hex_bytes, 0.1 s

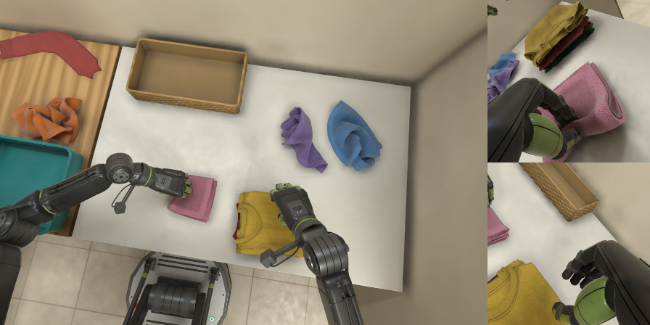R 89 711 17, -9 100 -3, -27 0 96, 33, tips 15 23 124, 21 71 125, 4 71 125, -12 71 121, -27 73 109. L -204 873 71, 14 99 -4, -96 15 24, 4, tips 16 -37 124, 22 -55 126, 6 -56 125, -13 -51 122, -27 -51 110. Base. Camera 897, 0 98 19, 100 0 0

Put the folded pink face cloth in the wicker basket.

800800800800800800A8A8008008008008008008008008008008008008008008008007FD7E9800800800FFF800800800800800800800800800800800800800800800800800800
